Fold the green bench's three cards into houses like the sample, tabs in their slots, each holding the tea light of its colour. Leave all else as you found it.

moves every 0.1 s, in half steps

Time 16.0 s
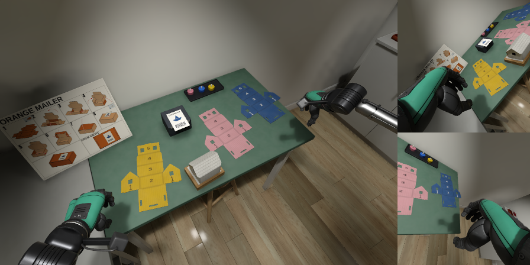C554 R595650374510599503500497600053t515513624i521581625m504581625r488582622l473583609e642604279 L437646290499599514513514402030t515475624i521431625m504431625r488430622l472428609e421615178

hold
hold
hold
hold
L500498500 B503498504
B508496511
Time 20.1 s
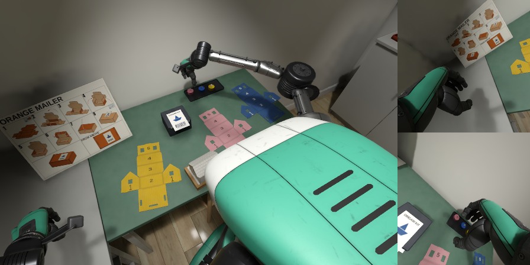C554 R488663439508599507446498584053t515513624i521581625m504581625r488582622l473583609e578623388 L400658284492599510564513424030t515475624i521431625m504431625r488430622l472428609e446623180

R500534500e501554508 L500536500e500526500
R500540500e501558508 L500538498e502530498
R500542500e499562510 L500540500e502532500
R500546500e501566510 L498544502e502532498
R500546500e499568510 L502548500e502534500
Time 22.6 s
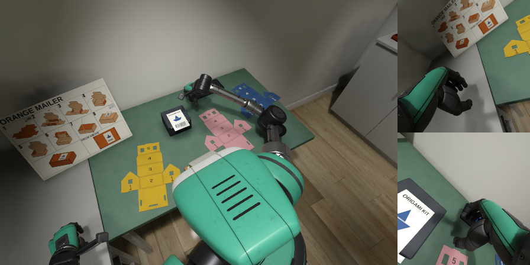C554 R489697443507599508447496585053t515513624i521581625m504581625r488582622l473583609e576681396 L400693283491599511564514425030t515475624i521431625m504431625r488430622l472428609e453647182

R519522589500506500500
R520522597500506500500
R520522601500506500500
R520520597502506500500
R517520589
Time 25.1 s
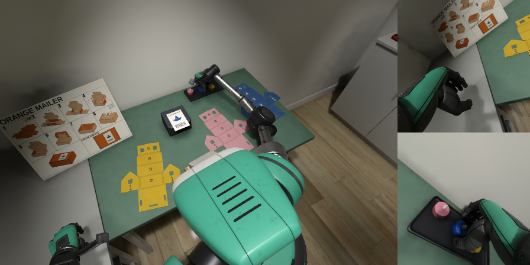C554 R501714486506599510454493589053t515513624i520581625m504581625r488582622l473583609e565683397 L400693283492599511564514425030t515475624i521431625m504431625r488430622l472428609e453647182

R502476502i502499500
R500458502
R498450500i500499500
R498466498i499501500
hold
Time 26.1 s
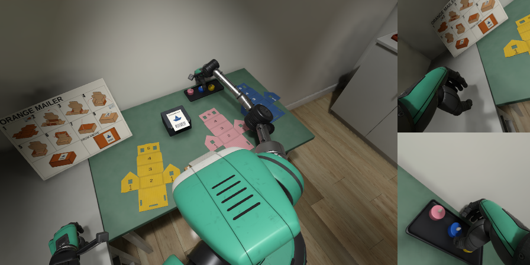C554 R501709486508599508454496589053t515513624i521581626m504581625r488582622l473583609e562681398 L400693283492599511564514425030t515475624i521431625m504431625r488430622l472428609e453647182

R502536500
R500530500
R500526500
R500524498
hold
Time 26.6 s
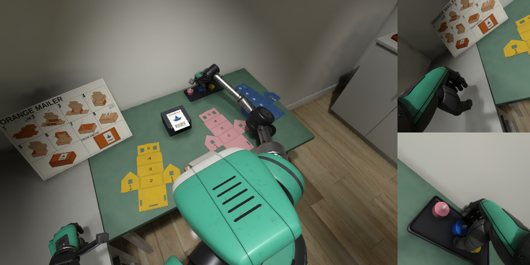C554 R501714486506599510455494589053t515513624i520582625m504581625r488582622l473583609e564683397 L400693283491599511564514425030t515475624i521431625m504431625r488430622l472428609e453647182

Ri501499500
hold
R502518500
R502498500i502499501
R502476500
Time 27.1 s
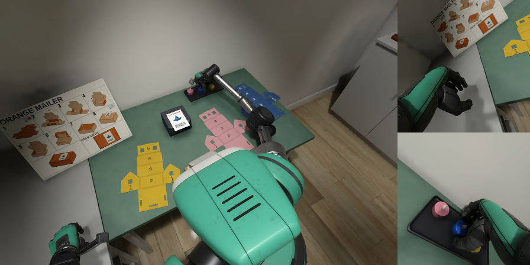C554 R501714486507599509455495589053t515513624i521581625m504581625r488582622l473583609e564683397 L400693283492599511564513425030t515475624i521431625m504431625r488430622l472428609e453647182

R498458502
R498448500i499500500
R500466498
hold
hold
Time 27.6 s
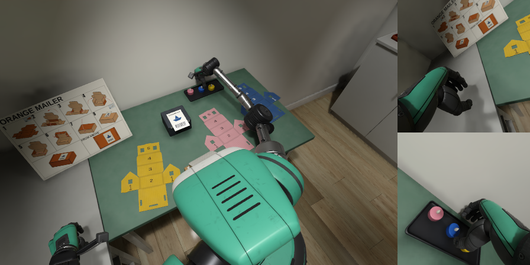C554 R501706486507599508454496589053t515513624i521581626m504581625r488582622l473583609e561680398 L400693283492599511564514425030t515475624i521431625m504431625r488430622l472428609e453647182

hold
R500516500
R500534498
R502544498
R502538500
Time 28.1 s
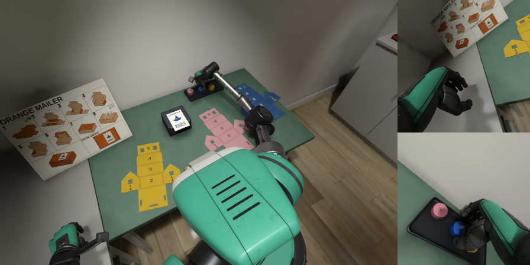C554 R501712486508599508454496589053t515513624i521581625m504581625r488582622l473583609e562682397 L400693283492599511564513425030t515475624i521431625m504431625r488430622l473428609e453647182

R500530500
R500524500e504502499
R500524498
hold
hold
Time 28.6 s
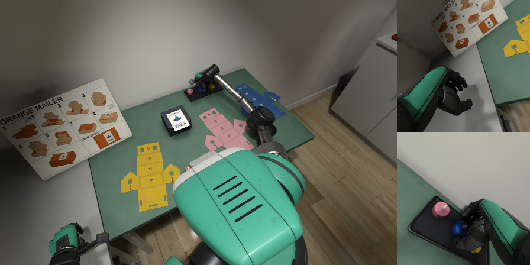C554 R501714486506599510455494589053t515513624i520581625m504581625r488582622l473583609e564683397 L400693283492599511564514425030t515475624i521431625m504431625r488430622l472428609e453647182

Ri502500501
R502520500
R502510500
R500500496
R499500490
R498502486
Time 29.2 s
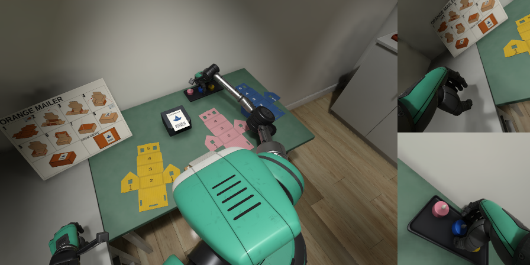C554 R501714485507599509455495589054t515513624i521582626m504581625r488582622l473583609e565683397 L400693283492599511564513425030t515475624i521431625m504431625r488430622l473428609e453647182

R501508488
R501514494i500498500
R500516498
Ri500496499
hold
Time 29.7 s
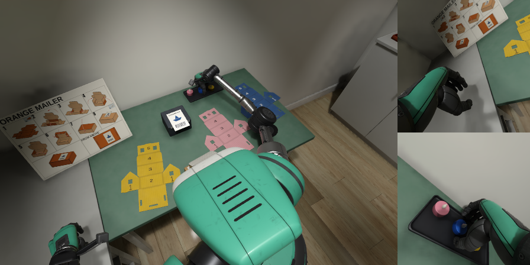C554 R501714484506599510455494589054t515513624i521583626m504581625r488582622l473583609e566683397 L400693283492599511564514425030t515475624i521431625m504431625r488430622l473428609e453647182

Ri500495500
Rt500503500m500497500r500497500l500497500
R500506498t500508500i500491501m500491500r500492500l500492500
R498500498t500512500i500488500m500488500r500488500l500488500
R498502498t500511500m500488500r500488500l500488500
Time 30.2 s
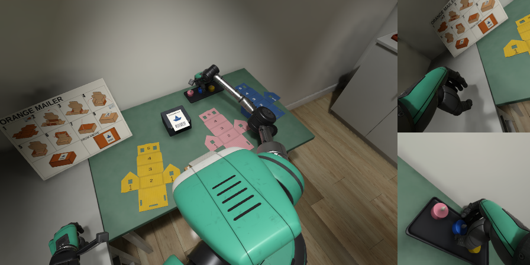C554 R500714483507599509455495589037t515522625i521576626m504571626r488572622l473573609e566683397 L400693283492599511564514425030t515475624i521431625m504431625r488430622l472428609e453647182

R498504498t500510500i500488500m500494500r500489500l500490500
R500506498t500499500m500499500r500496500l500496500
R500508498t500503499i500498500m500498499
Rt501509497i500499498m500496498
R500498500i500501499m500497499
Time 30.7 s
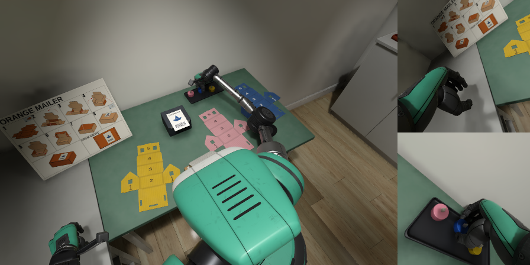C554 R500714483508599508454496589030t516525624i521571625m504569625r488566622l473567609e565683397 L400693283492599511564514425030t515475624i521431625m504431625r488430622l472428609e453647182

R502470498i500498499
R507440495
R526418487t499508498i499494499m500494498r500498500l500499500
R549416476
R579434463t499509498
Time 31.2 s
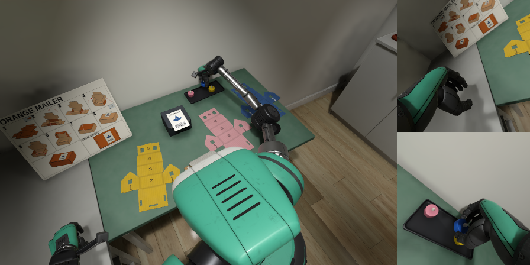C554 R507698480507599509455496589029t515525624i521570625m503569625r488565622l473567609e569679397 L400693283492599511564514425030t515475624i521431625m504431625r488430622l472428609e453647182

R598456456t500511498i500495499m501494498
R609480449t500513497i500494499e625474465
R611490447
R614498446m500493498l500499500
R612498445
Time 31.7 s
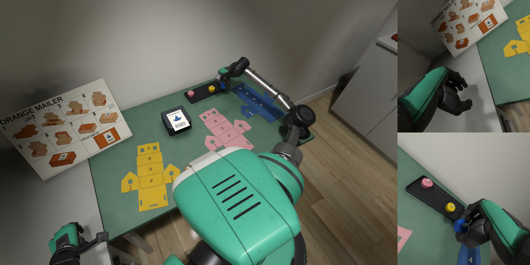C554 R535695467508599509455496589029t515526624i521570625m504569625r488564622l473566609e599671387 L400693283492599511564513425030t515475624i521431625m504431625r488430622l472428609e453647182

R612500445
R611500447500500500500e586424406
R611500447
R611502447
R611502449498500500500
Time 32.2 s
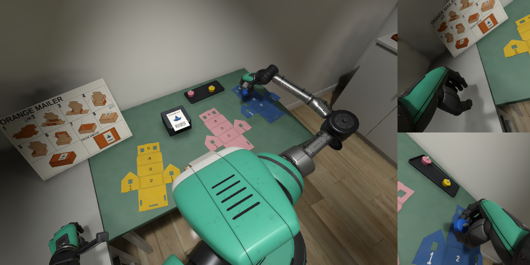C554 R563695453507599509455495589029t515526624i521570625m503569625r488564622l473566609e621653363 L400693283492599511564513425030t515475624i521431625m504431625r488430622l473428609e453647182

R609506449
R600514454
R590524459
R577530465
R566532470
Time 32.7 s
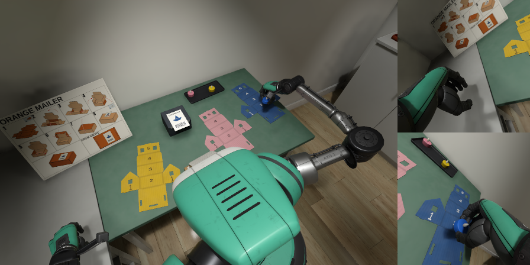C554 R586700442507599509455496589029t515526624i521570625m503569625r488564622l473566609e629650342 L400693283492599511564514425030t515475624i521431625m504431625r488430622l472428609e453647182

R556532475
R545528479
R526518487
R509506495
hold
hold
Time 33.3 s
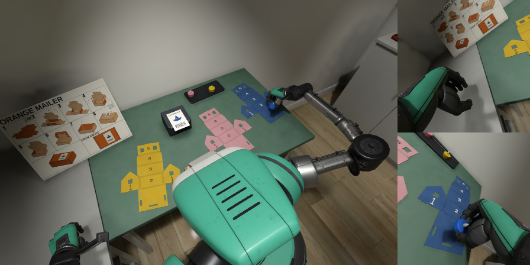C554 R593705439507599508455496589029t515526624i521570625m503569625r488564622l473566609e631652335 L400693283492599511564514425030t515475624i521431625m504431625r488430622l472428609e453647182

R500520500
R502540498
R500548498
R500542500e503512504
R500534500
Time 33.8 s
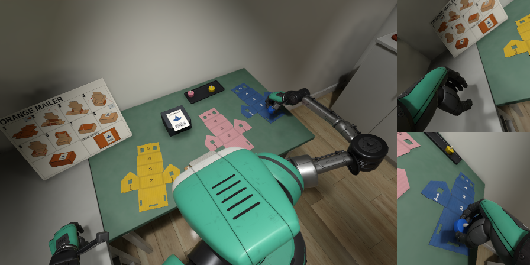C554 R593713439507599508455496589029t515526624i521570625m503569625r488564622l473566609e631653336 L400693283492599511564514425030t515475624i521431625m504431625r488430622l472428609e453647182

R500524500
R500514498
hold
hold
hold
R500504500t500506499i500497499m501496499
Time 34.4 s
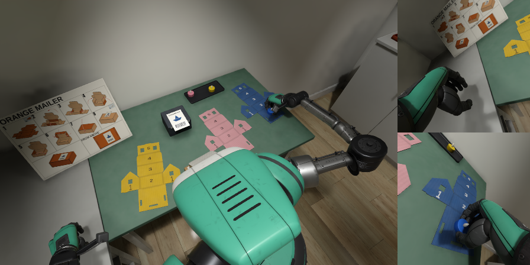C554 R593716439507599509455495589029t515526624i521570625m503569625r488564622l473566609e631654336 L400693283492599511564514425030t515475624i521431625m504431625r488430622l472428609e453647182

R500500500t500499500i500500501m500499500
Ri500501500m500501500r500501500l500501500
R500496500t500499500i500502500m500502500r500502500l500502500
R496468500500498500500t500499500i500502500m500503500r500503500l500503500
R488436502t500498500i500503500m500503500r500504500l500504500
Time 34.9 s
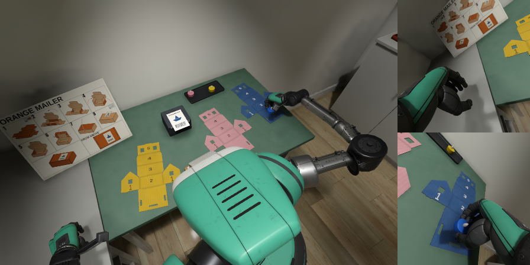C554 R593712439507599508454496589034t515523624i521573625m503572625r488567622l473568609e631653336 L400693283492599511564513425030t515475624i521431625m504431625r488430622l472428609e453647182

R460418511500498500500t500492500i500507500m500507500r500510500l500511500
R431422524498496500500i500505500r500510500l500512500
R401444534r500509500
R384468538500496500500
R376486541502496500500
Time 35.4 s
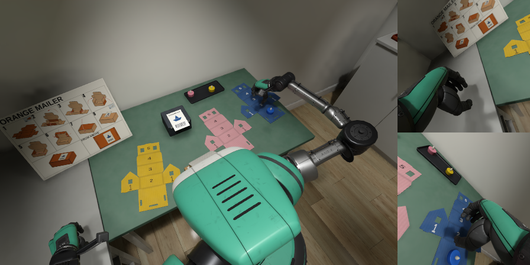C554 R571697446507599508452497587047t515516624i521578625m503578625r487578622l472580609e627650348 L400693283492599511564514425030t515475624i521431625m504431625r488430622l472428609e453647182

R374492541502494500500e462522596
R376498541
R376498541500496500500
R376500541
R376500541502496502500
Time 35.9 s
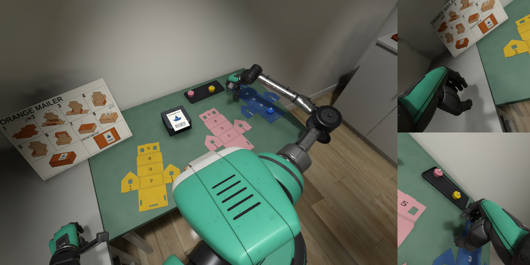C554 R539697457508599508449497586047t515515624i521578625m503578625r487579622l472580609e614659374 L400693283491599511564514425030t515475624i521431625m504431625r488430622l472428609e453647182

R376500541502496502500
R376500541
R376502541500496500500e375570569
R378504539
R385508536502496500500
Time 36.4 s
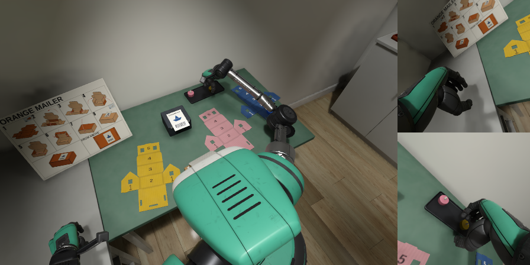C554 R508697467507599507446497584047t515515624i521578625m503578625r487579622l472580609e585678394 L400693284491599511564514425030t515475624i521431625m504431625r488430622l473428609e453647182

R393518533502496500500
R406522531502496500500
R418524528
R433524524504496500500
R447524520
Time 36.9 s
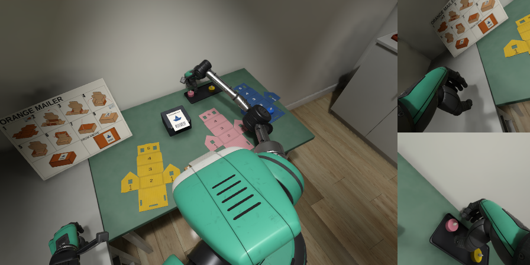C554 R487703474507599508443497582047t515515624i521578625m503578625r487579622l472580609e560681397 L400693283492599511564513425030t515475624i521431625m504431625r488430622l473428609e453647182

R470514512
R489504505
hold
hold
hold
hold
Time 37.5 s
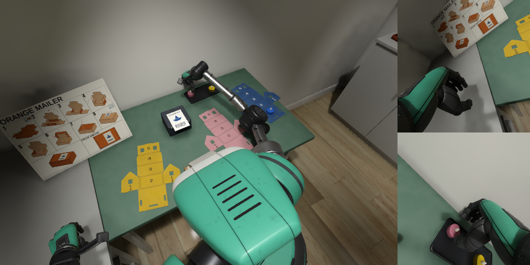C554 R484705475506599509443496582047t515515624i521578625m503578625r487579622l472580609e556681397 L400693283492599511564514425030t515475624i521431625m504431625r488430622l473428609e453647182

R504512499t500498501i500502500m501502500r500502500l500502500
R506524497
R506530497t500498500l500502500
R504528499
R502524498
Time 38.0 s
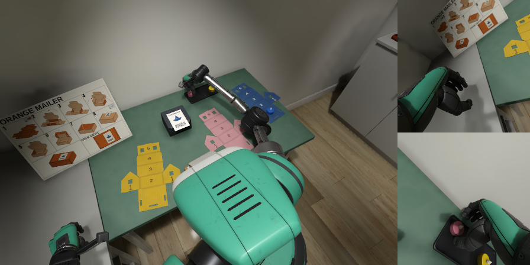C554 R485710475506599509443496582051t515513624i521580625m504580626r487580622l472583609e559684397 L400693283492599511564513425030t515475624i521431625m504431625r488430622l472428609e453647182

R500522498
R500518500
R500516500
hold
hold
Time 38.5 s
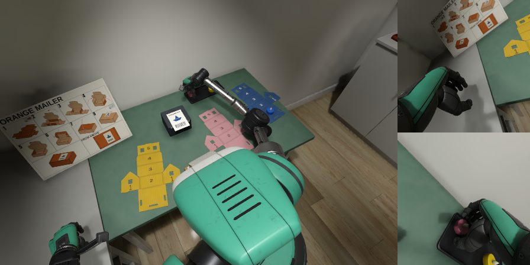C554 R485714475506599509443496582052t515513624i521580625m504580626r487580622l472583609e559685397 L400693283492599511564514425030t515475624i521431625m504431625r488430622l472428609e453647182

hold
R500500500t500503500i500497500m500497500r500497500l500498500
R500496502t500509500i500492500m500491500r500491500l500492500
Rt500512500i500488500m500488500r500488500l500489500
R498498502t500511500i500488500m500487500r500487500l500489500
Rt500510500i500495500m500494500r500494500l500490500
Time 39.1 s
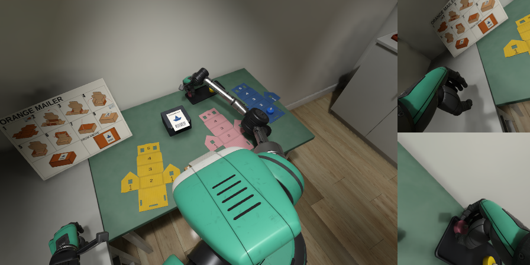C554 R485714475506599509443496582031t515523625i521568626m504569626r487567622l472571609e559685397 L400693283492599511564513425030t515475624i521431625m504431625r488430622l473428609e453647182

R500502500t500497500i500494500m500500499r500495500l500495500
Rt501504499i500498499m500497498r500496500l500495500
R502500500t501509497i500495498m500495498
R502494500t501516496i500494498m500495499
R500484500e500488504
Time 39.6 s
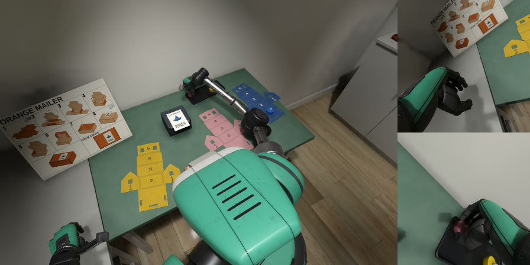C554 R485713475506599509443496582029t516524624i521567625m504569626r487562622l472564609e559685397 L400693283492599511564513425030t515475624i521431625m504431625r488430622l472428609e453647182

R500466500i500492498m500494498r500499500l500499500
R500454500t500510498i500493498m500494498
R500464498t500508499i500495499
Rm500495499
hold
